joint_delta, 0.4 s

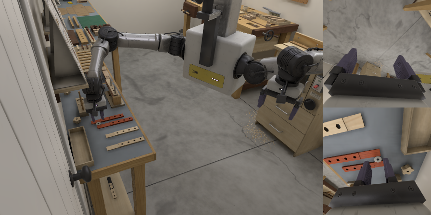R joints 102 43 -118 88 -80 71 157, 580 -285 62, -1 0 -100, 90 -43 0, 32. L joints 10 114 12 123 122 -94 35, 322 410 316, 0 0 -100, 0 -100 0, 94. Torso joints 359. Base. Camera 1080 531 784, -62 -52 -59, -65 76 2

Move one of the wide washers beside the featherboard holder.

R493500499500494492502500 B500500500
